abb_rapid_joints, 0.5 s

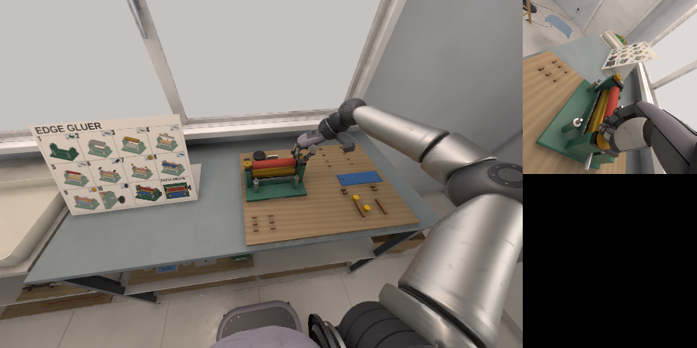R joints 124 55 51 80 -36 -64 -65, 529 -213 919, -1 1 -100, 30 95 1, 0, tips 22 43 99, 20 47 104, 4 53 105, -9 36 47. Torso joints 660. Base. Head -8 49. Camera 126 -10 1330, 65 -10 -75, -15 -99 0
MoveAbsJ [124.0,54.8,50.5,80.4,-35.8,-64.3,-64.7], vmax, fine, tool0;
g_MoveTo 0.0;
Set_thumb [22.2,42.8,98.8];
Set_index [19.7,46.9,103.9];
Set_middle [3.9,53.4,105.4];
Set_ring [-8.9,35.9,47.0];
Set_torso [659.9];
Set_base [0.0,0.0,0.0];
Set_head [-8.5,48.6];

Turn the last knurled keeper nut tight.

MoveAbsJ [115.3,45.7,56.0,63.3,-30.3,-83.9,-90.2], vmax, fine, tool0;
g_MoveTo 41.9;
Set_thumb [10.7,8.9,104.5];
Set_index [20.3,64.2,105.1];
Set_middle [5.2,64.6,104.8];
Set_ring [-8.8,33.7,55.3];
Set_base [0.0,-0.2,0.0];
